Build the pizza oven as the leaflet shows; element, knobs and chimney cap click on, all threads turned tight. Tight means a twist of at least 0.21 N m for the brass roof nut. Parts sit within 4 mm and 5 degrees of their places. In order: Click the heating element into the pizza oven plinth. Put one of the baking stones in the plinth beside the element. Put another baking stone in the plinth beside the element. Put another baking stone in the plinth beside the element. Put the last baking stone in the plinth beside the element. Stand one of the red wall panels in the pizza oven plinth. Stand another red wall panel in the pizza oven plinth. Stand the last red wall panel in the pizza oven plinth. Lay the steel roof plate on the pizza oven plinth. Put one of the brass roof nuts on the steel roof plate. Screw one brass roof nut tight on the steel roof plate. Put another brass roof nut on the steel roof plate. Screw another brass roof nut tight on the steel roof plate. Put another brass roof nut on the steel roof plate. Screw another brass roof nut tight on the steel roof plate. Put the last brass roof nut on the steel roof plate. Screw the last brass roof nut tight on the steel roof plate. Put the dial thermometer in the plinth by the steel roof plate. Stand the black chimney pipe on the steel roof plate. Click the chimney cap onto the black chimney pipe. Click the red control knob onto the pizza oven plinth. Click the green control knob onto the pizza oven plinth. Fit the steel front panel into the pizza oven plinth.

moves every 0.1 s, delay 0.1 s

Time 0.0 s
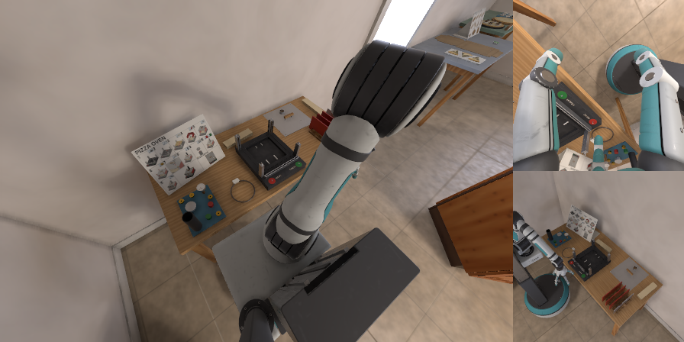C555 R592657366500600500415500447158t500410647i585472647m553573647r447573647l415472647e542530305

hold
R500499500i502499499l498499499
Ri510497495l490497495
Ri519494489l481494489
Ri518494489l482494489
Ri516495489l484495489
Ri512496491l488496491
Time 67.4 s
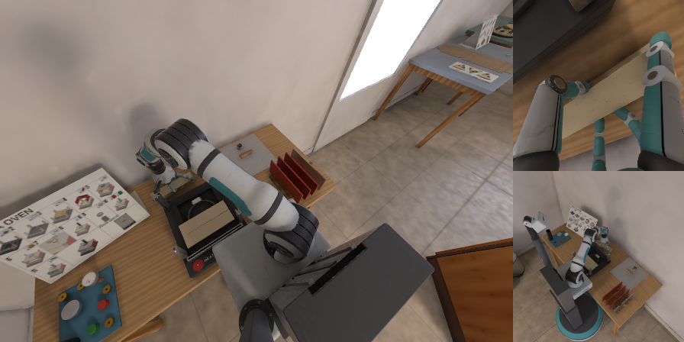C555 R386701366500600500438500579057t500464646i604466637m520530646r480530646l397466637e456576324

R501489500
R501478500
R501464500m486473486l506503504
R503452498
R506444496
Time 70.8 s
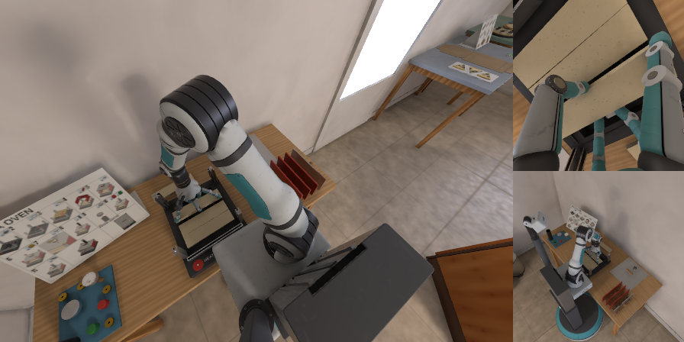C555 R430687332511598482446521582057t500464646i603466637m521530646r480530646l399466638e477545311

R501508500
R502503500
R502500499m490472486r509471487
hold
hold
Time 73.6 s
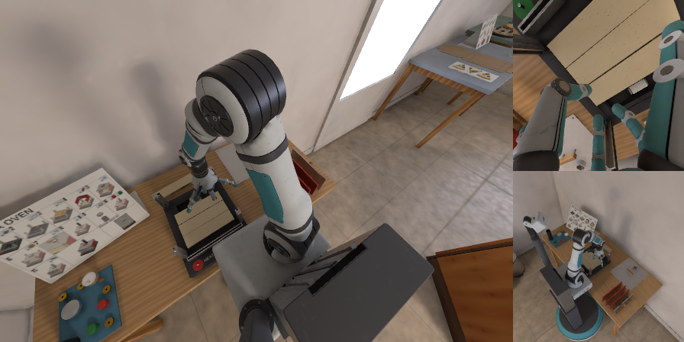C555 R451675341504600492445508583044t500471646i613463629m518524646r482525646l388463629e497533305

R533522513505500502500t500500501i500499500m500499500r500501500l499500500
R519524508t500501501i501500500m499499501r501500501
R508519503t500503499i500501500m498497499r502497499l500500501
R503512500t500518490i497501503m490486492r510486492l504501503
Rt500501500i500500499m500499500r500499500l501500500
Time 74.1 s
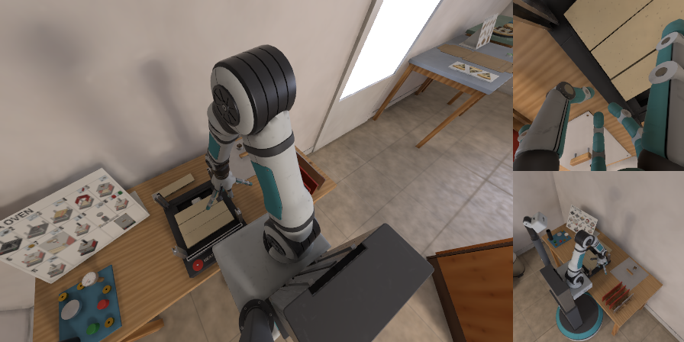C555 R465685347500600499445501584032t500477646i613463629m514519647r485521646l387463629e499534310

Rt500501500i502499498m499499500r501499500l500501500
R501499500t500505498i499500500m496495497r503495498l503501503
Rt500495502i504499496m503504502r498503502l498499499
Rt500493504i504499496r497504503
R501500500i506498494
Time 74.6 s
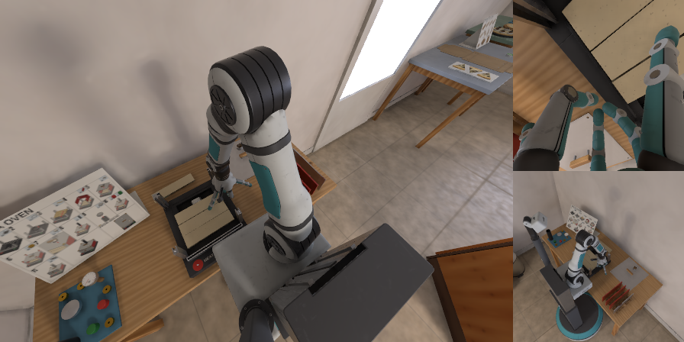C555 R465686347500600499445501584013t500486642i608465634m508511643r491513643l390464631e498534311

R501504500t500496502i504499496l499500499
R501508499
R501510499i504499496
R500511499i504499496
R498507498
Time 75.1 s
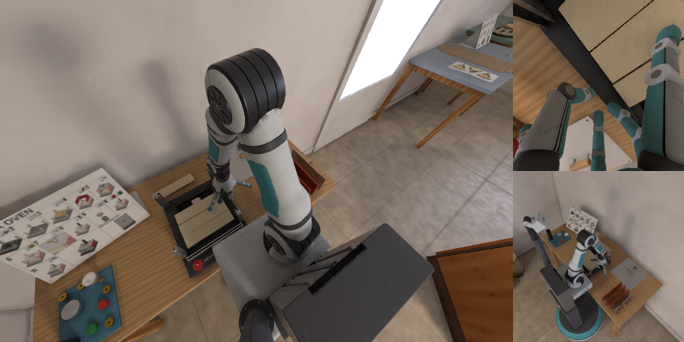C555 R465689347500600499445501584030t500477647i610465632m513518646r486519647l387463629e496536313

R496503496
R495500496
R496499496
R497499497
hold
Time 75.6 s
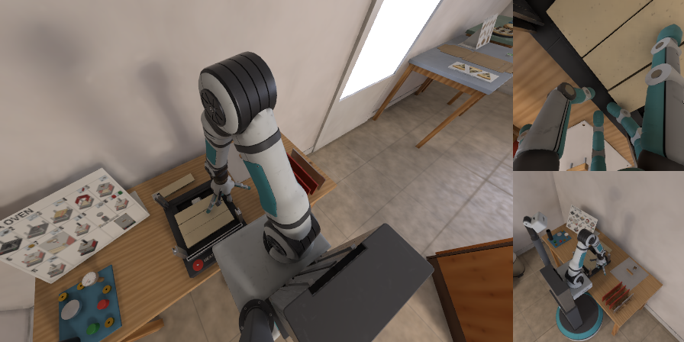C555 R462692346500600499445501584030t500477647i610465632m513518646r486519647l387463629e493537314

hold
Rm501501501
hold
Rm501501501
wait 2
Rm502501501
R502497500
R503493501
R503486501m501500500
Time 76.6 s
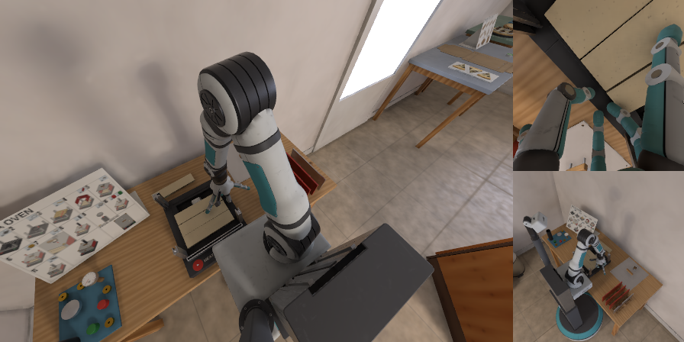C555 R462691345500600499445501584031t500477647i610465632m514519647r486519647l387463629e493537314

R503482500m499500499
R502487500
hold
hold
hold
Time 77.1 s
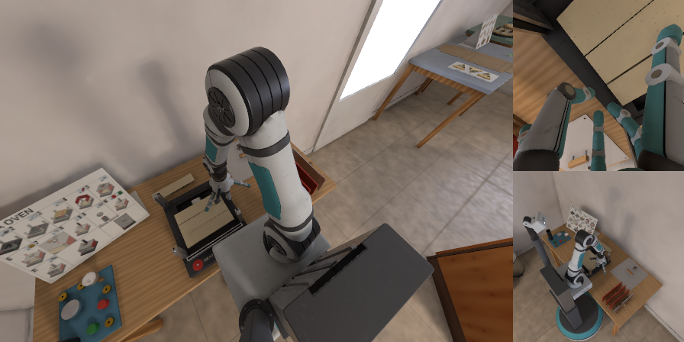C555 R462685346500600499445500584031t500477647i610465632m513519646r486519647l387463629e497534310

hold
hold
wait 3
R501493499
R500486499t500498500m501501500r499501500
R495477498t500495500m503504500r497504500
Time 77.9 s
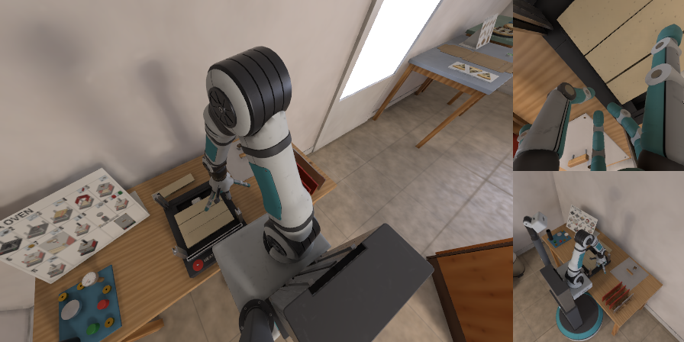C555 R462684346500600499445501584031t500477647i610465632m513519646r486519647l387463629e498534309

R486471496t500492500m505507500r495507500
R471473493500499500500t500490500m507509500r494509500
R457479492500498500500t500489500m507510500r493510500
R448484494t500489500m507510500r493510500
R444485497500498501500t500489500m507510500r493510500
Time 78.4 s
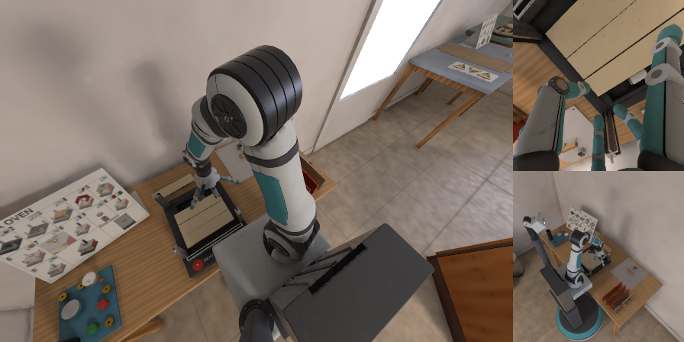C555 R447671343500600500444500583055t500464647i610465632m521529646r479529647l387463629e500531302

R444485502500498501500t500492500
R445485506500498501500
R446485512500498501500i504498496
R447486516500498501500r499501500
R450489520500498501500
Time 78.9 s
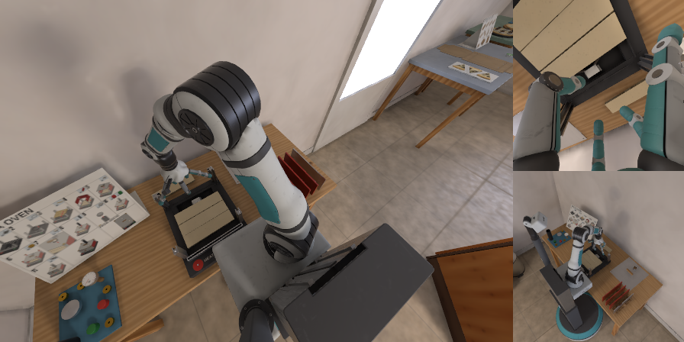C555 R417664347500600500441500581075t500454647i611464631m527537646r473537647l387463629e487537305

R453493523500498501500i501500499
R457499525500498501500
R462508525
R470521523
R477533520501499501500i502499498
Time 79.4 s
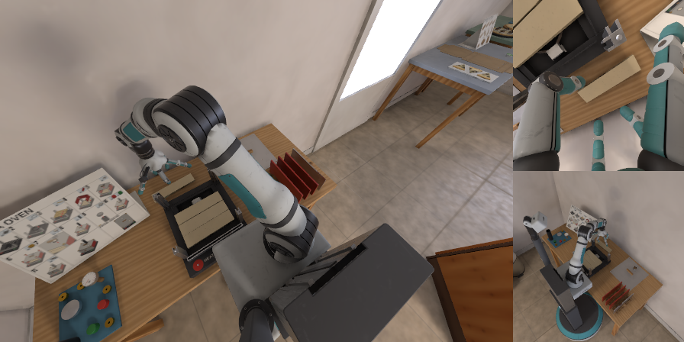C555 R395663358500600500439500579076t500454647i611464631m527537646r473537647l387463629e471550313

R485540514
R492541509
R497533505i501500499
R499523503
R500511501
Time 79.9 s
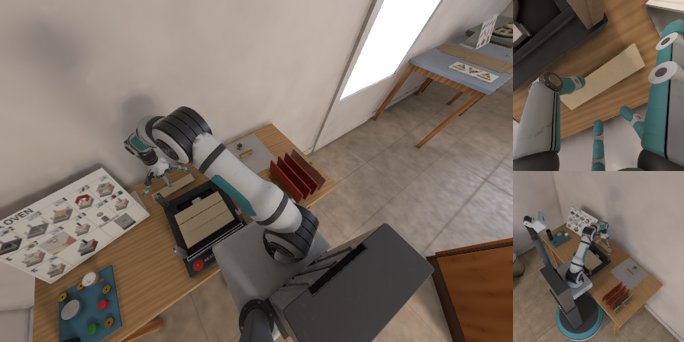C555 R386684365500600500438500578076t500454647i613463629m527537646r473537647l387463629e461565320

R501504500
hold
hold
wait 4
R501504500
R501510500
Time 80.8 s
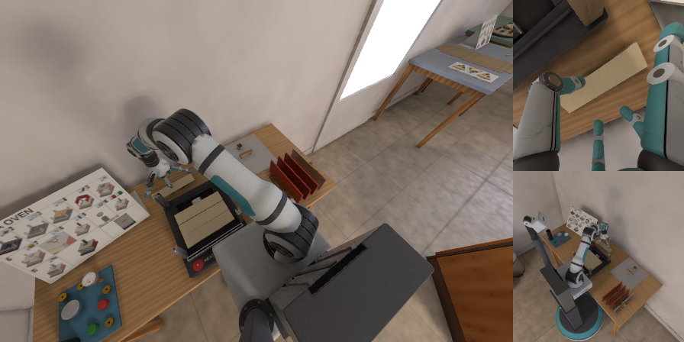C555 R386686366499600500438499578076t500454647i612464630m527537646r473537647l387463629e460567321

R502521500499501499500
R502529500499502499500
R502530500
R501524500t500502500m499499500r501498500
R501517500t500506500m497496500r503496500
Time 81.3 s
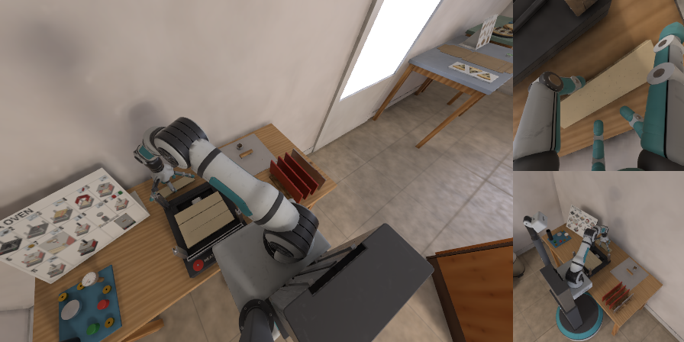C555 R386700366501600499439501580076t500454647i612464630m527537646r473537647l387463629e457575323

R501511499t500509500m495493500r505493500
R501505500t500506500m494492500r504495500
Rt500506500m498496500r503496500
Rt500500499m500499500r503496500
Rt500515494i500499500m494491496r507490496l502501502
Rt500528487i497501502m486481491r514481491l506502505
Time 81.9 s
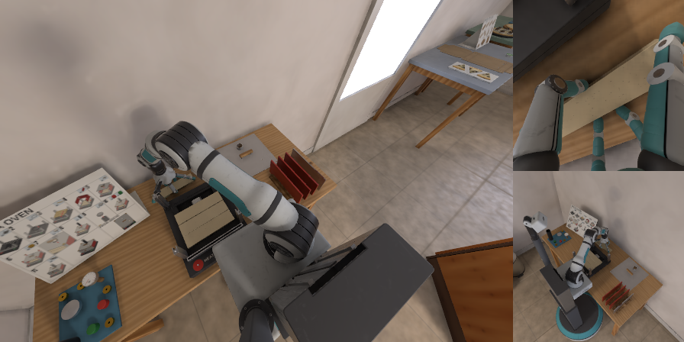C555 R386704366500600499439501580062t500461647i612464630m523531647r478531647l387463629e455578325

Rt500537480i494502505m482474485r518475485
R501497499t500536480i494502505r517474485l506502505
Ri494502505m484474486r516473485l506502505
Rt500534482i494502505r515473486l506502505
Rt500533482i494502504m485474486l506502504
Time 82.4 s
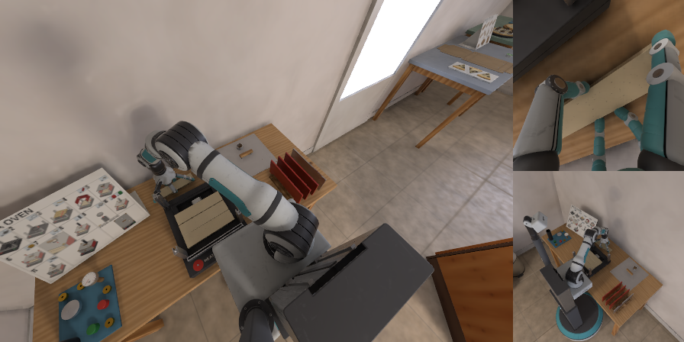C555 R386704366500600499439501580057t500464646i604466636m520530646r480531646l395466636e455578324

Rt500533483i494502504r514474486l506502504
R502497500t500532483m486474487l507502504
R502492500i494502504
R501484500
R501471500i494502504m487474487r513474486l507502504
R501458499
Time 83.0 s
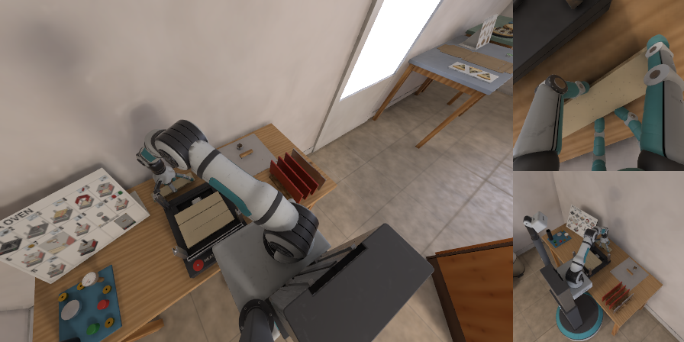C555 R386701366500600500439501580057t500464646i601467639m520530646r480530646l400467639e456576324

R503448498
R506444497
R510442496
R513442493499501499500
R518448490i495502503m487473486r512473486
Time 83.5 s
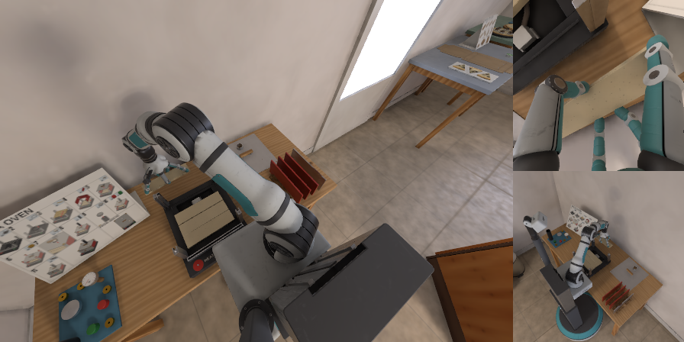C555 R388675365500600500439500580057t500464646i601467639m520530646r480530646l401467639e464561319

R525457486498501498500
R535466480497502497500
R543472476496502497500t500533483i494502504
R547476474495502497500
R545481475496503497500
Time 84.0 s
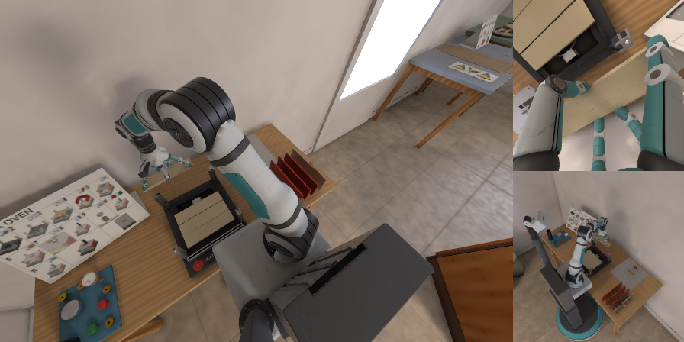C555 R403654356503600496442505581057t500464646i601467639m520530646r480530646l401467639e478544311

R540498477497503497500
R534517481497502498500t500532483i495502503m489473487r511473486
R522535488
R511545495499500499500
R504549498
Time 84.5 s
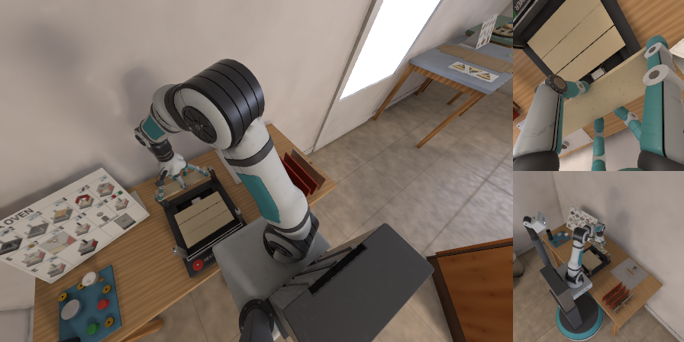C555 R421658345506599490445512583057t500463646i600467639m520530646r480530646l401467639e487537306

R502547499i494502504r511473487
R502536499
R502523499
R502510500t500533483i495502503
R501503500
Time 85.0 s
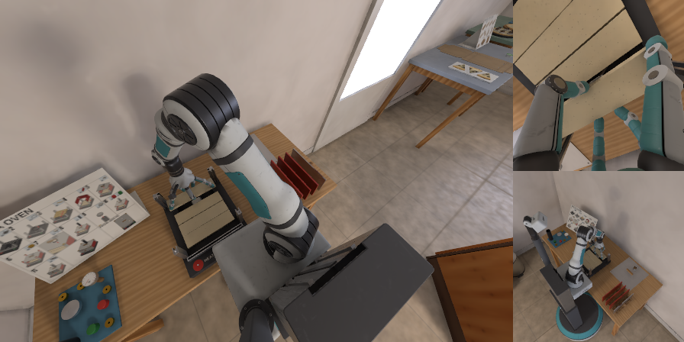C555 R423680344507599490445513583057t500463646i600467640m520530646r480530646l401467639e478545312

hold
hold
Rt500532483i494502504m490473487r510473487
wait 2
Ri496502503r509473487
hold
Ri497502502
Ri498501501
hold
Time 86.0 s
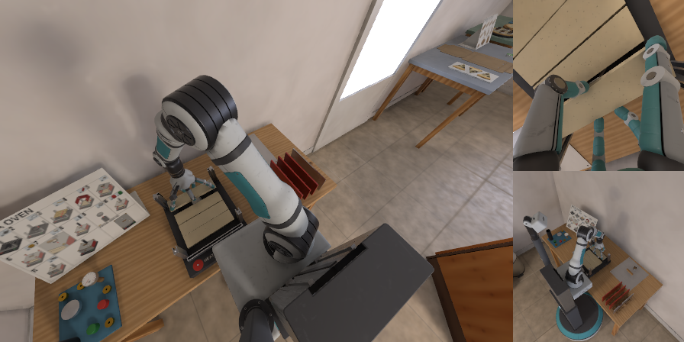C555 R423682344507599490445512583057t500463646i600467640m520529646r480530646l401467639e477545313

Ri496502502
Ri495502503m490473487
R502502499i494502504
R502507499500500501500
R502513499
R502516499
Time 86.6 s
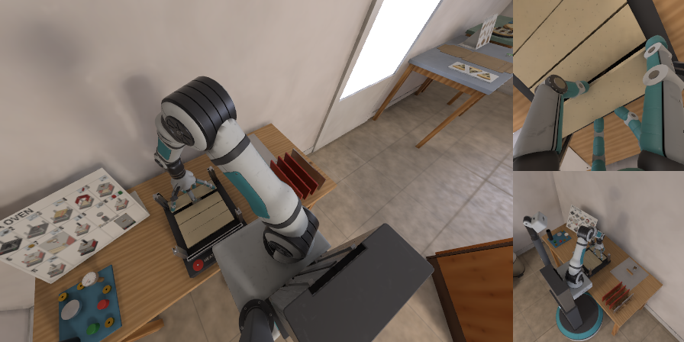C555 R423684344506599490445512583057t500463646i600467640m521529646r479530646l401467639e477546313

R502513499i496502503m491473487r508473487
R501508500
R501503500
R501500500t500533483i498501501r508472487
hold
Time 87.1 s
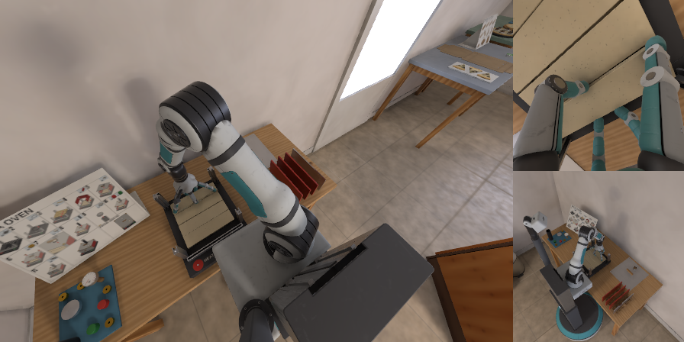C555 R423690344507599490445512583057t500463646i600467640m521529646r479529646l401467639e474549315

hold
R502500500t500518493i499501501m494486495r506487495l503502502
Rt500500499m500500501r501500500l500501500
Rt500499500i499500501m501500500r499500500l501500500
Rm501500500r499500500l501500500
